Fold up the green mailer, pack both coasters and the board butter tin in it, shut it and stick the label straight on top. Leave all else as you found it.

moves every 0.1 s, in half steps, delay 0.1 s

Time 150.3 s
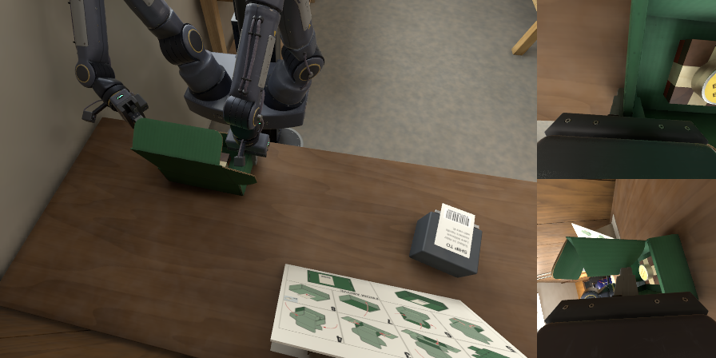C563 R423642350568538438472593526000e393563441 L482676353501600503403500522009e503563404

R502500501
hold
hold
hold
R501500509505496509500
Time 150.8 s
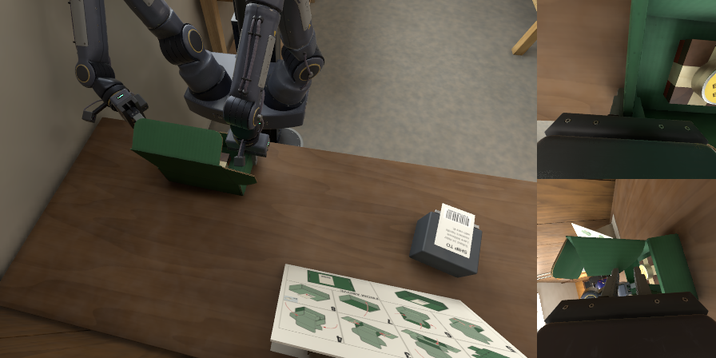C563 R423642350568538438472593526026e393564440 L482676353501600503403500522009e503563404

R498502530515486530500
R493504547524478547500
R489504552529476556500
R491510548530476558500
R496516546528476557500
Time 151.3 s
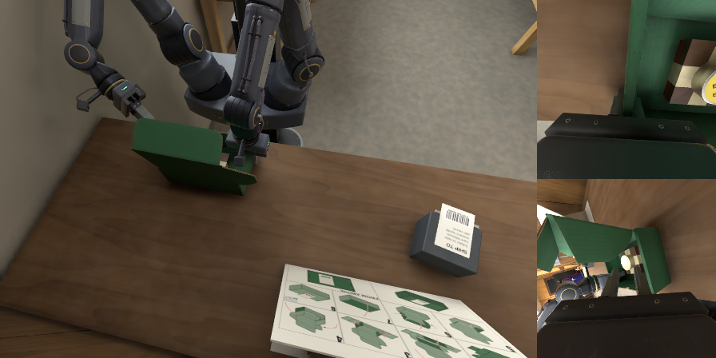C563 R421643360557570458438571534026e395563453 L482676353501600503403500522009e503563404

R504524543530476558500
R514532534531476556500
R522540520531474556500
R528542505530474558500
R527546498523480549500
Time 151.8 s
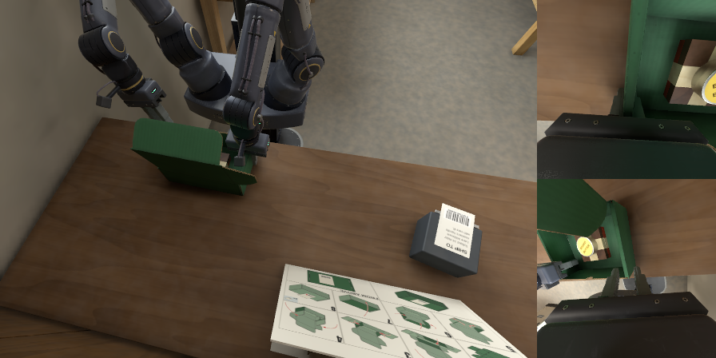C563 R424651369517598491406519527026e397562440 L482676353501600503403500522009e503563404

R515562500513490527500e530500428
R504576502
R499580502
R499574502
R502550501
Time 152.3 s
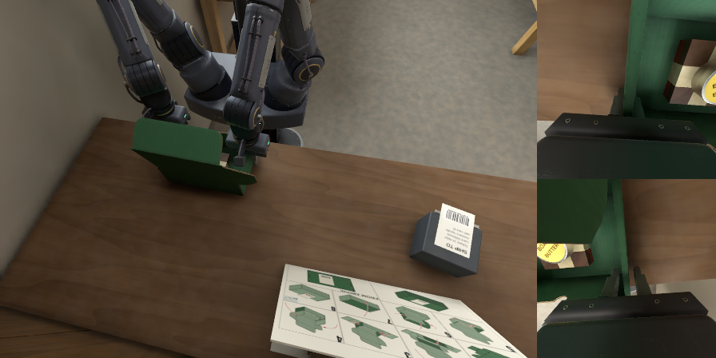C563 R426670368500600500402499521026e402564423 L482676353501600503403500522009e503563404

R502526501
R501512503
hold
hold
L502500501500500500500
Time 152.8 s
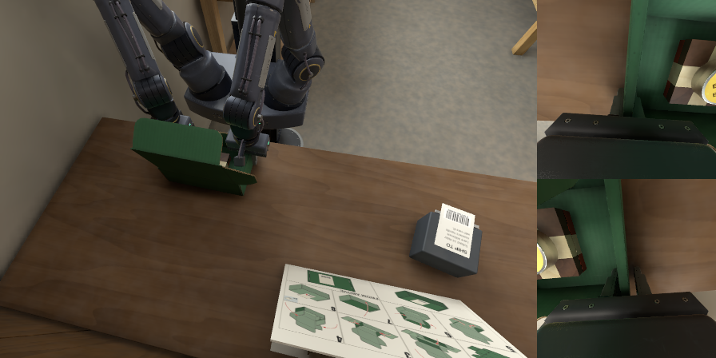C563 R426676368500600500402500521026e403564421 L482676353501600503403500522009e503563404

hold
hold
hold
R501498503500500500474 L501500503500500500511
hold
hold
